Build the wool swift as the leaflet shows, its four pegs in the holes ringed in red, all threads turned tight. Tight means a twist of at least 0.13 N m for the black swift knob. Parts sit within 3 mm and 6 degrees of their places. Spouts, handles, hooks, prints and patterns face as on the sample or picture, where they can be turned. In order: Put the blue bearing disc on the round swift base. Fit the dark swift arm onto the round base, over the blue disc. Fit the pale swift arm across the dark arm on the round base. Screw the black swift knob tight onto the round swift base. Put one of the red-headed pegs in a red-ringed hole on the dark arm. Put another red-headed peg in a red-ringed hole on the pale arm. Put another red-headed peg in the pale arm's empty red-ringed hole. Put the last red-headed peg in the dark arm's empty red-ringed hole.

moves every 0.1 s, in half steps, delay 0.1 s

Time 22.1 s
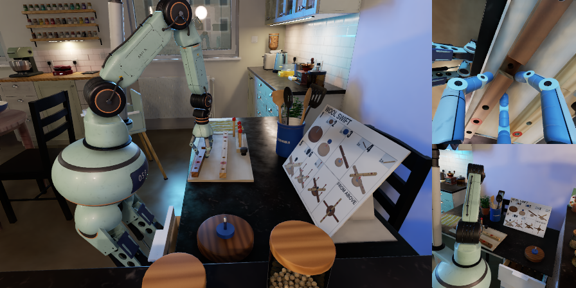C524 R482625511500600500599500488037t500473647i523513647m477514647e464480491

Rt500518490i478486486m523485485
Rt500529483i466479474m534478473
Rt500531482
R500500500500502500500t500535480i478479481m522478481
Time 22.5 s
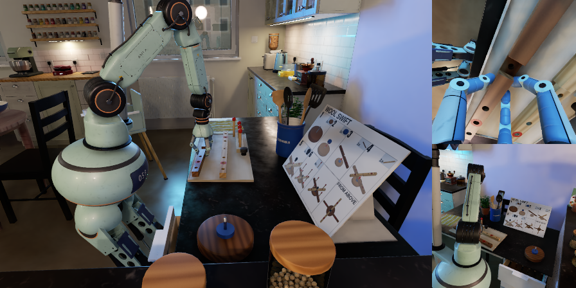C524 R482625511500600500599500488020t500474646i507512640m493512640e464480491

Rt500535479i485477485m515477485
Rt500533482i486476485m515476485
R500498500m514475484
hold
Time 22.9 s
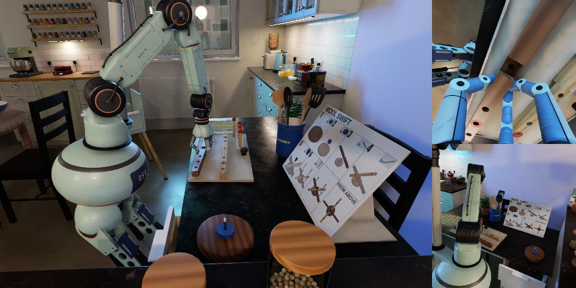C524 R482625511500600500599500487018t500475645i506512641m494512641e464480491

Rt500533481i487475484m513475484
R500492500502500500500i488475484m512475484
R500478500504500501500t500534480i489475485m512474485
R501456496506500503500i490474485m511474485
